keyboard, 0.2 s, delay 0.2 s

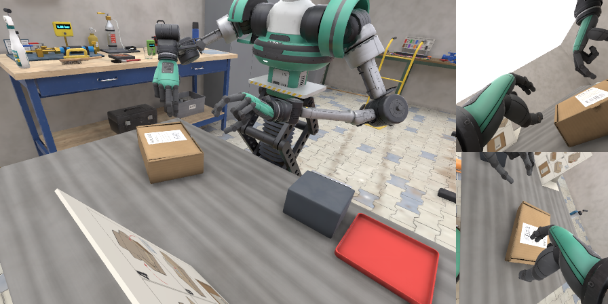R -159 270 760, -2 99 16, 12 16 -98, 79, tips 15 0 125, 24 94 125, 6 96 125, -10 41 66, -21 39 59. L 3 250 608, -78 52 -35, 46 85 25, 51, tips 15 -14 124, 23 -80 126, 7 -80 125, -10 -40 66, -22 -39 60. Base. Camera 409, 3 49 87, 100 -7 0

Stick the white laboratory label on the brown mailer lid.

R> a11 r11 w17 x2
